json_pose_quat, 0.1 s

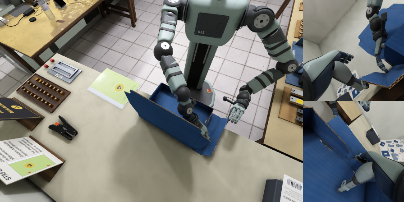R 599 78 813, 3 1 -100, 36 93 2, 81, tips 13 -10 103, 17 89 104, 3 90 105, -10 90 102. L 516 204 869, 90 -32 -31, -28 12 -95, 81, tips 13 6 103, 18 -89 104, 3 -90 105, -11 -90 102. Base. Camera 887 -30 1606, -44 -21 -87, -31 95 -6
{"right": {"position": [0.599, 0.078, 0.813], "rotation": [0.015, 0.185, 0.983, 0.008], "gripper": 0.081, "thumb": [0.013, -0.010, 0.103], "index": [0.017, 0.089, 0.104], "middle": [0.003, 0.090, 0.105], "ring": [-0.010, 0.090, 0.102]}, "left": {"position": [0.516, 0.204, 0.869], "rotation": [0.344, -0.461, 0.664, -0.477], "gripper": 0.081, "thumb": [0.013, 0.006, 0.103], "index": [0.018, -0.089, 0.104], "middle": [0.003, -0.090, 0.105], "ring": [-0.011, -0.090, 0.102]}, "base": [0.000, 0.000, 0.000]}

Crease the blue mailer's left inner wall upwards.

{"right": {"position": [0.591, 0.069, 0.792], "rotation": [0.000, 0.184, 0.983, -0.027], "gripper": 0.072, "thumb": [0.013, -0.009, 0.104], "middle": [0.005, 0.063, 0.107]}, "left": {"position": [0.517, 0.204, 0.868], "rotation": [0.344, -0.462, 0.664, -0.477], "thumb": [0.013, 0.005, 0.103]}}
